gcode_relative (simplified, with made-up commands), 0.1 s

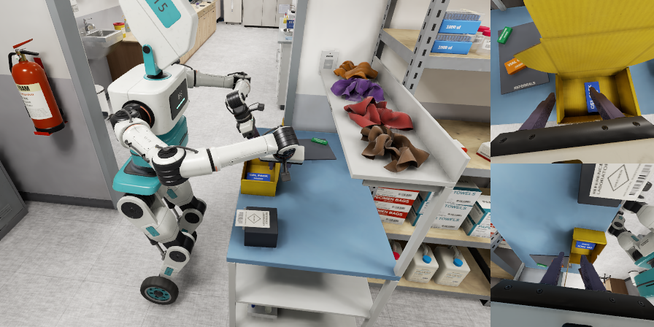R 550 -195 1025, -1 62 -78, -100 -2 0, 41. L 474 42 930, 44 2 -90, 7 -100 1, 86. Base. Camera 521 -1021 1621, -9 81 -58, 99 12 2

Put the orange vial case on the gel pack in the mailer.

T2 G91 G1 X2.4 Y23.8 Z-0.3 A-0.1 B0.4 C1.0 S95.9
